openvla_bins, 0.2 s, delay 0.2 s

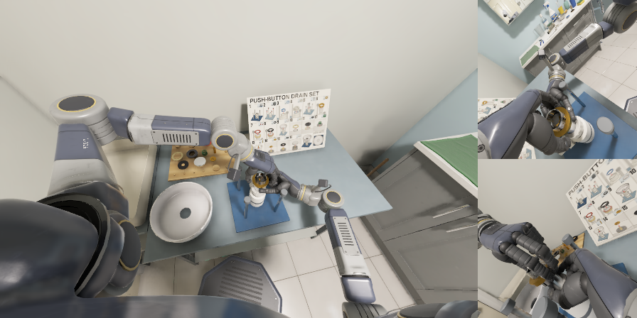R 81 97 589, -97 24 -1, -20 -77 61, 14, tips 15 26 124, 15 65 125, 7 45 62, -10 43 56, -22 42 51. L 74 74 557, 0 62 79, -100 -1 0, 57, tips 15 -10 125, 24 -83 126, 6 -82 125, -10 -41 63, -21 -40 56. Base. Head 13 52. Camera 661, 0 -62 -79

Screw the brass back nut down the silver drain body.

128 128 128 128 128 128 0 128 128 128 128 128 128 128 128 128 128 128 128 128 128 128 128 128 127 129 94 86 153 128 128 128 128 128 128 128 128 128 128 128 129 128 128 129 128 128 128 128 128
